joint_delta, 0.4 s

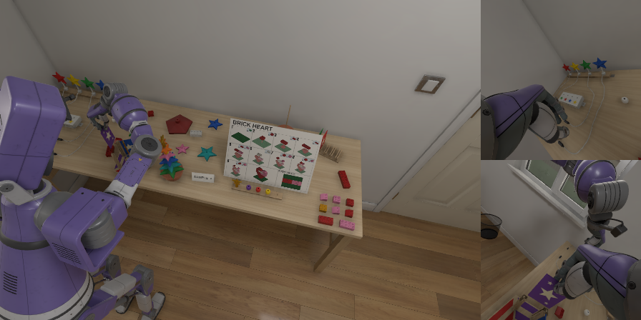R joints 103 -2 -63 60 95 -81 -51, 500 166 1015, -2 5 -100, -31 95 5, 0, tips 15 39 124, 24 52 126, 7 52 125, -10 43 55. L joints 142 64 -124 111 57 -88 109, 511 392 998, 4 6 -100, -49 -87 -7, 12, tips 15 -33 124, 23 -60 125, 7 -61 125, -10 -40 66. Torso joints 431. Base. Camera -99 -650 1909, 57 18 -80, 32 -95 2

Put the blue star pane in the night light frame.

R488507459494519542476501t501512496i499495498m499493496r500500500 L483542534487486488466501t500500500i500500500m500500500r500500500 B500500500
